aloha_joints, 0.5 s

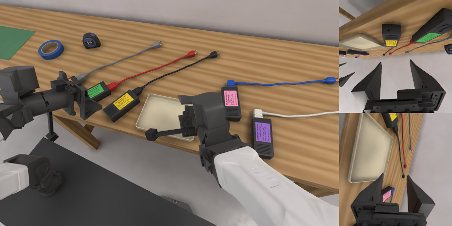R joints 40 9 131 -16 94 100, 401 29 137, 68 48 -56, 53 22 82, 62. L joints -17 -40 160 8 63 -15, 319 309 120, 81 -23 -54, 24 97 -5, 75. Camera 139 -106 618, 42 28 -86, 43 -90 -9
[-0.291, -0.703, 2.784, 0.140, 1.106, -0.267, 1.00, 0.702, 0.161, 2.290, -0.280, 1.642, 1.748, 0.83]

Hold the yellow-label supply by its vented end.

[-0.226, -0.481, 2.728, 0.118, 1.132, -0.375, 1.00, 0.783, 0.612, 1.729, -0.160, 1.547, 1.484, 0.83]
